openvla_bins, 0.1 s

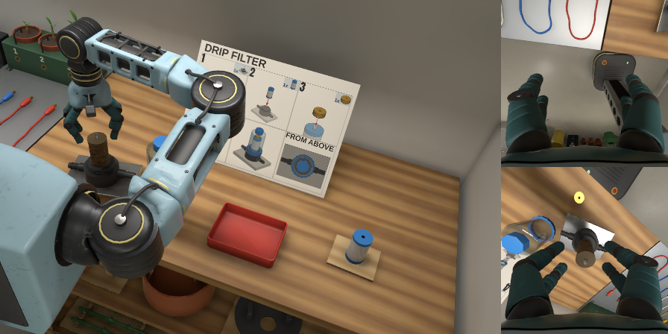R -339 -80 1042, -10 72 69, -96 12 -27, 55, tips 18 -36 131, 19 35 131, -19 36 131, -19 -35 131. L -683 -102 953, -11 71 69, 97 23 -9, 112, tips 19 66 131, 19 -66 131, -19 -66 131, -19 66 131. Base. Camera 896, 11 -71 -69

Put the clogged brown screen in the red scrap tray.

127 127 128 128 128 128 126 128 128 128 128 128 128 128 128 128 128 128 128 128 128 128 128 128 128 255 128 128 128 128 128 128 128 128 128 128 128 128 128 128 128
